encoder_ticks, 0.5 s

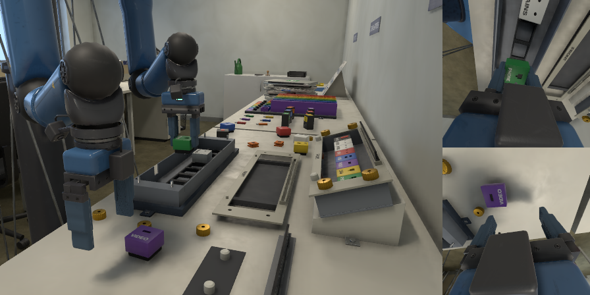R joints 34 0 110 0 -110 -34, 370 -410 867, 0 0 -100, 0 -100 0, 94. L joints -44 4 112 -1 -115 137, 346 -40 901, 3 -1 -100, 100 5 2, 44. Torso joints 713. Base. Camera 664 -804 1118, -27 92 -27, 96 28 2
2433,2050,3303,2048,792,1663,94,1545,2093,3324,2041,744,3602,44,713,0,0,2048

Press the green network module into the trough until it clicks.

2433,2050,3304,2048,792,1663,94,1434,2267,3077,2048,796,3685,34,713,0,0,2048
